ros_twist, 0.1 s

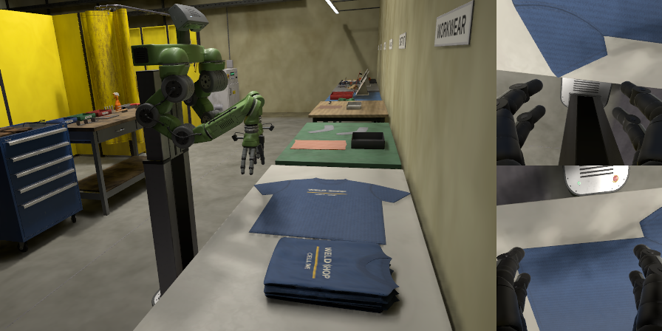R 373 -153 1001, 0 0 -100, 8 100 0, 126, tips 18 -74 147, 18 74 147, -18 74 147, -18 -74 147. L 320 98 995, -1 0 -100, 9 -100 0, 93, tips 18 57 147, 18 -52 147, -18 -52 147, -18 52 147. Base. Camera 805 -1618 1448, -28 92 -28, 96 28 -5

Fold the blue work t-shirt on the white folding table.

right_twist: {linear: {x: 0.050, y: -0.049, z: 0.001}, angular: {x: 0.01, y: -0.03, z: -0.34}}
right_gripper: {position: 0.126}
right_thumb: {thumb_x: 0.000, thumb_y: 0.000, thumb_z: 0.000}
right_index: {index_x: 0.000, index_y: 0.000, index_z: 0.000}
right_middle: {middle_x: 0.000, middle_y: 0.000, middle_z: 0.000}
right_ring: {ring_x: 0.000, ring_y: 0.000, ring_z: 0.000}
left_twist: {linear: {x: 0.063, y: 0.047, z: -0.021}, angular: {x: 0.00, y: -0.03, z: 0.38}}
left_gripper: {position: 0.077}
left_thumb: {thumb_x: 0.000, thumb_y: -0.030, thumb_z: 0.000}
left_index: {index_x: 0.000, index_y: 0.034, index_z: 0.000}
left_middle: {middle_x: 0.000, middle_y: 0.034, middle_z: 0.000}
left_ring: {ring_x: 0.000, ring_y: -0.034, ring_z: 0.000}
cmd_vel: {linear: {x: 0.000, y: 0.000}, angular: {z: 0.00}}
